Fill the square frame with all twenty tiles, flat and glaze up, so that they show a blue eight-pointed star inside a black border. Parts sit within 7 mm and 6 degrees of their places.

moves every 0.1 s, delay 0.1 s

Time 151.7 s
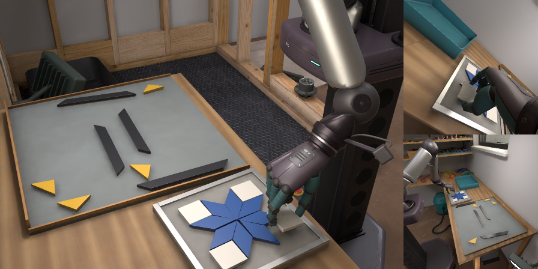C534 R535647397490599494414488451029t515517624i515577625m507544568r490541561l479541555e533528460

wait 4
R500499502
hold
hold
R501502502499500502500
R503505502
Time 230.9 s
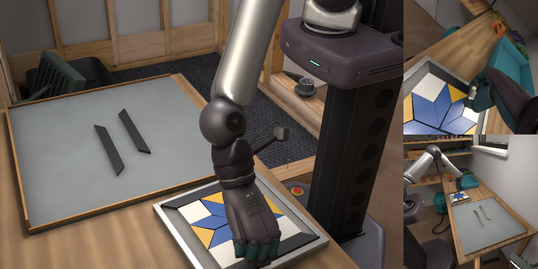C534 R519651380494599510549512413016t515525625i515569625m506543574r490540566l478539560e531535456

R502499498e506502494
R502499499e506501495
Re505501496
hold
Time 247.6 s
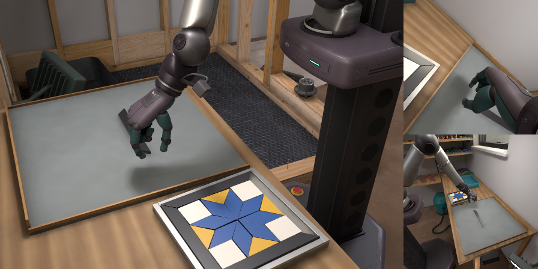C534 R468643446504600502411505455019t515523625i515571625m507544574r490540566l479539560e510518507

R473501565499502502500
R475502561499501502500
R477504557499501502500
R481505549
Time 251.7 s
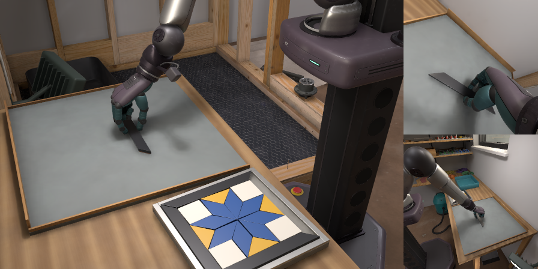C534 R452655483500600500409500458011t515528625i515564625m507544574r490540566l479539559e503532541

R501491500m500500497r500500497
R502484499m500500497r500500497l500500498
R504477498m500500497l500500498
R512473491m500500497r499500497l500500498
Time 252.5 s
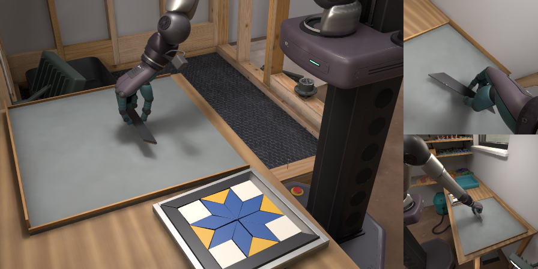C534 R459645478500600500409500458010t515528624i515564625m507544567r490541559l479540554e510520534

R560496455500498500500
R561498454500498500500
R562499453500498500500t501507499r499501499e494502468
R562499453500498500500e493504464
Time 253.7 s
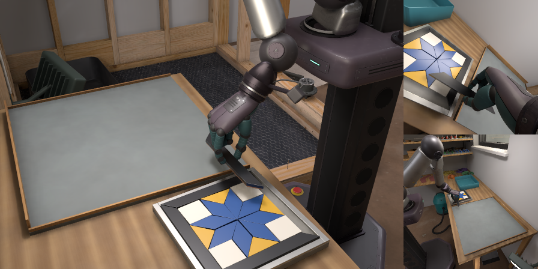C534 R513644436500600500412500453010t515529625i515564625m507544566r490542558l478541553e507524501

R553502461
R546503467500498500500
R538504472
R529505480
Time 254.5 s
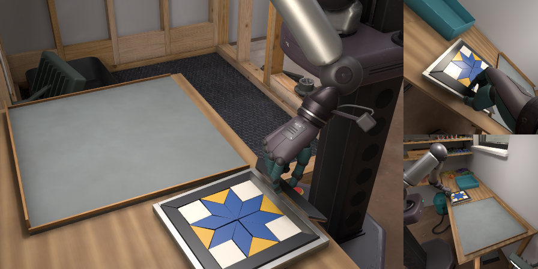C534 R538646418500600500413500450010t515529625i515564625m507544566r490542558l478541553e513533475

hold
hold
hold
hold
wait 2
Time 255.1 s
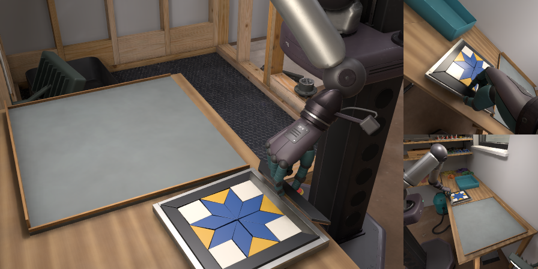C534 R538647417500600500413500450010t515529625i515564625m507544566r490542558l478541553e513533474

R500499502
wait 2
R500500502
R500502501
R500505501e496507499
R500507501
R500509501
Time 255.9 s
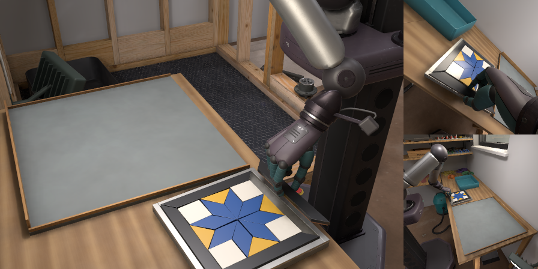C534 R538648417500600500413500450010t515529625i515564625m507544566r490542558l478541553e512535474

R500509501
R500508501
R500506501499500499500
hold
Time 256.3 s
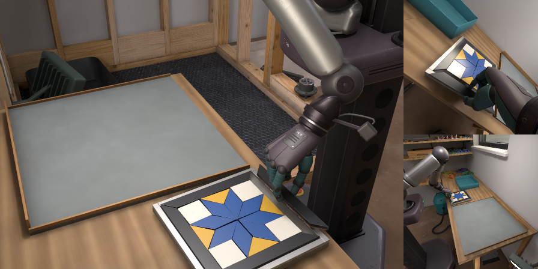C534 R538650417500600500413500450010t515529625i515564625m507544566r490542558l478541553e512537473

hold
hold
hold
Rt500504499i500497499
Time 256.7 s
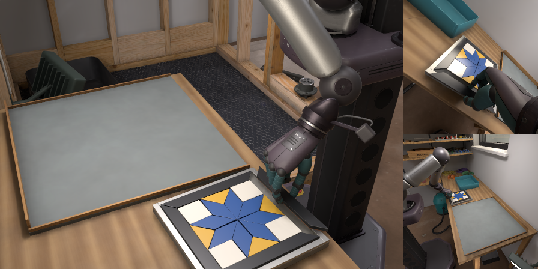C534 R538652417501600500413501450010t515528625i515564625m507544566r490542558l478541553e511538473

Rt501500500i500499500
Rt500498500i500502500
Rt500496500i500504500
Rt500496500i500504500
Rm500500501r500500501l500500501
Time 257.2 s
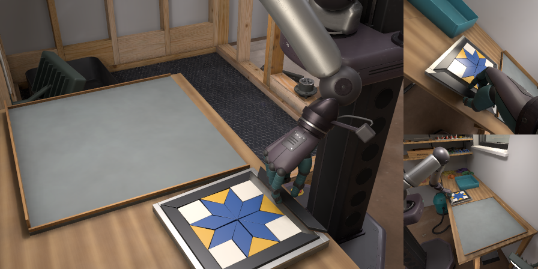C534 R538651417501600500413501450016t515525625i515567625m507544566r490542558l478541553e511538473

Rm500499504r500500503
Rm500500506r500500504l500500502
R501499502499500504500t500500499m499500506r500500504
R502497503496500510500m499500504l501498503
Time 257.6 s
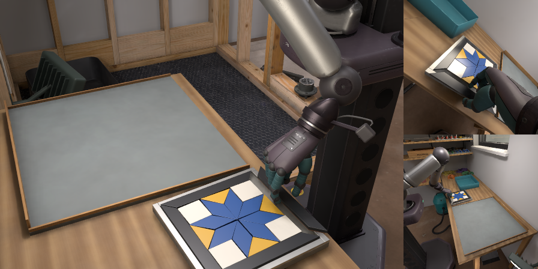C534 R538651417501600500413501450017t516524625i515569625m507543570r490542561l478541555e511538473

R502495502494500512500r500500502l501499504
R500496500t499501500m500500502r500500502l501499503
R496497498497500505500
R493498497r500499501l500500501
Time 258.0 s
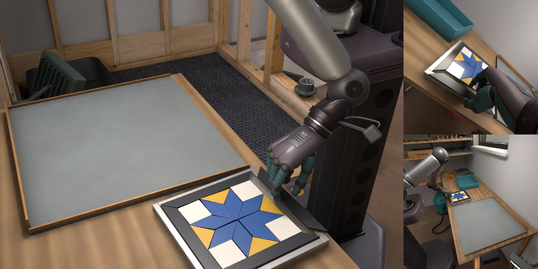C534 R538650417491599495414489451017t515524624i515569625m506543573r490542564l479539558e514538469

R492499496r500499501l500500501
R491499496
R491500496r500499501
R492500497
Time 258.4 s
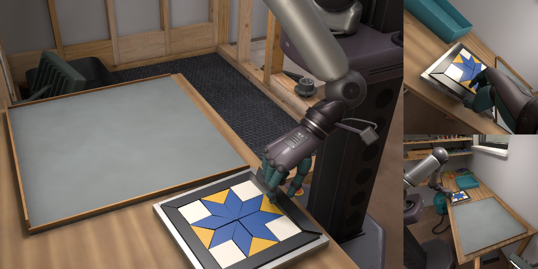C534 R535650416490599494414488451017t515524624i515569625m506543574r490541565l478539559e514538469

R494500497
R496500498
R497500499
hold
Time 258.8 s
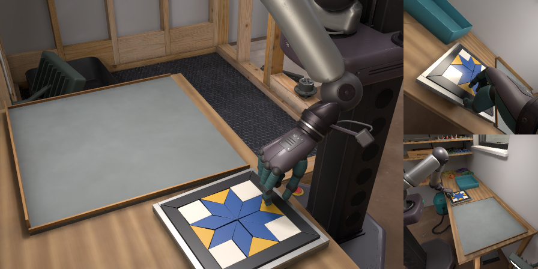C534 R533651414490599494414488451017t515524624i515569625m506543574r490540566l478539559e514538470

hold
hold
R501494501t500494500i500506500
R501488501t500490500i500510500
R501478501e501485511
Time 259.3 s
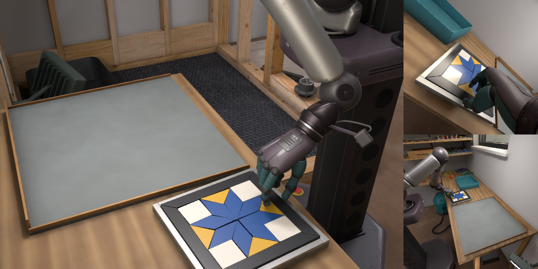C534 R533650414490599494414488451020t515522624i515572625m506543574r490540566l478539559e514538470

R500468502
R499458502
R498450504
R494445510501500497500e510456544
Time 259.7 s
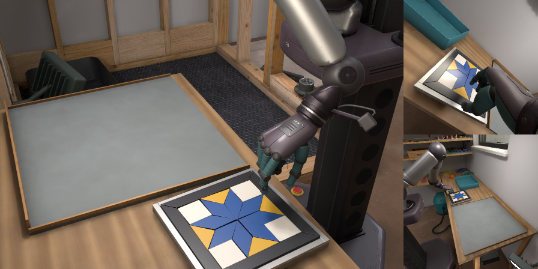C534 R533640414490599494414488451031t515515624i515579625m506543574r490540566l478539559e514531474

R490442516503500495500e511453557
R485441522504500493500e513453566
R485442524504499493500e518457567
R487447521503499494500
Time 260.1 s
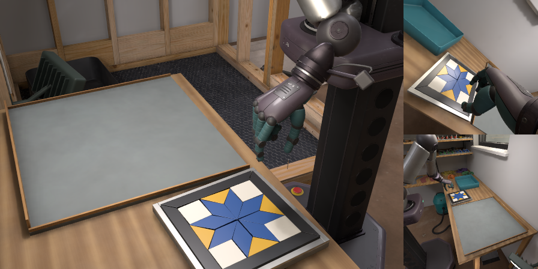C534 R529623419495600497413494451032t515515624i515579625m506543574r490540566l478539559e518517490

R490454516502499495500
R494464511502500497500
R496474507
R499484504
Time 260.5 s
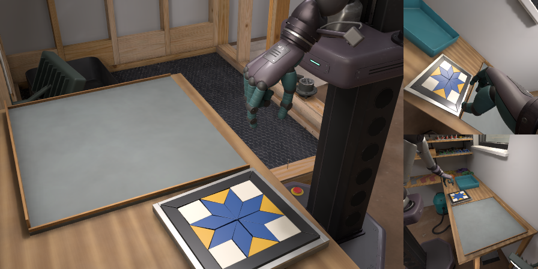C534 R526609424500600500413499450032t515515624i515579625m506543574r490540566l478539559e524507507

hold
hold
hold
hold
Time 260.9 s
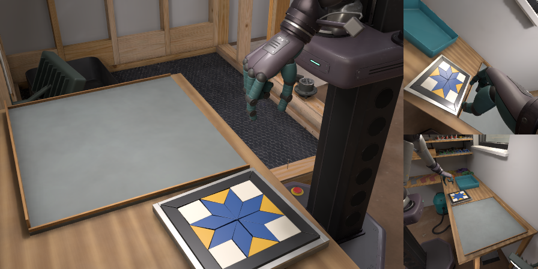C534 R526606424500600500413500450032t515515624i515579625m506543574r490540566l478539559e526505510

hold
hold
hold
hold
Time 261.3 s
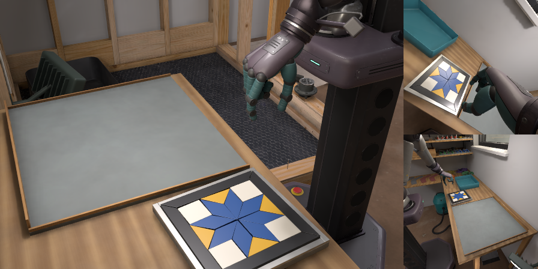C534 R526606424500600500413500450032t515515624i515579625m506543574r490540566l478539559e526505510

hold
hold
hold
hold
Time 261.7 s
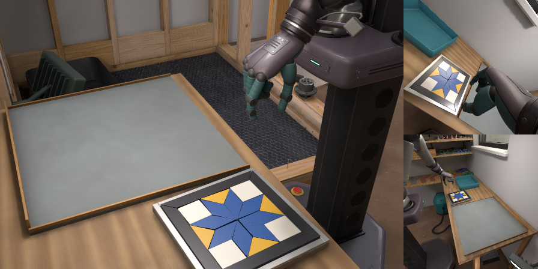C534 R526606424500600500413500450032t515515624i515579625m506543574r490540566l478539559e526505510

done
